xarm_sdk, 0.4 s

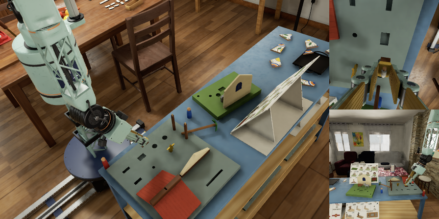R 672 1 121, 2 48 -88, -100 2 -1, 25. Camera 1349 -369 1064, -55 43 -72, 70 71 -11
arm.set_servo_cartesian([671.6, 0.8, 121.2, -179.5, 28.4, -90.9])
arm.set_gripper_position(119)

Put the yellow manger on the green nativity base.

arm.set_servo_cartesian([644.7, 117.0, 158.6, -180.0, 28.6, -92.7])
arm.set_gripper_position(0)
